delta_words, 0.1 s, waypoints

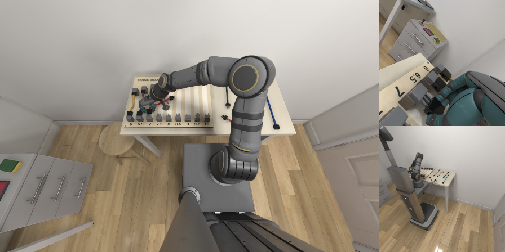R -209 566 341, -11 99 -3, -99 -11 -4, 20, tips 13 22 104, 17 54 105, 4 54 105. Base. Head 0 66. Camera 1415, 0 91 41, 100 0 0

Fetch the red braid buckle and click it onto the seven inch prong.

R near 15 tipaway 0 close 15t503527489i499484494m500489495 B500500500 E503498
